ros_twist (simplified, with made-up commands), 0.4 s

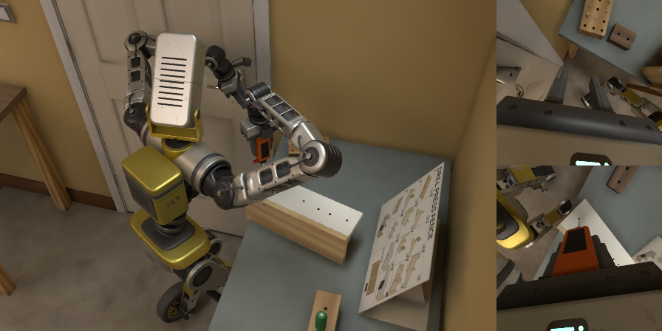R 239 -139 292, 1 0 -100, 97 -26 1, 42. L 405 126 226, 29 -31 -91, -71 -71 1, 36. Base. Camera -538 -1006 1445, 44 53 -73, 73 -68 -5

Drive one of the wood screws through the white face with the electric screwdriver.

right_twist: {linear: {x: 0.000, y: 0.000, z: -0.001}, angular: {x: 0.00, y: 0.00, z: 0.00}}
right_gripper: {position: 0.032}
left_twist: {linear: {x: 0.000, y: 0.000, z: 0.000}, angular: {x: 0.00, y: 0.00, z: 0.00}}
left_gripper: {position: 0.036}
cmd_vel: {linear: {x: 0.000, y: 0.000}, angular: {z: 0.000}}
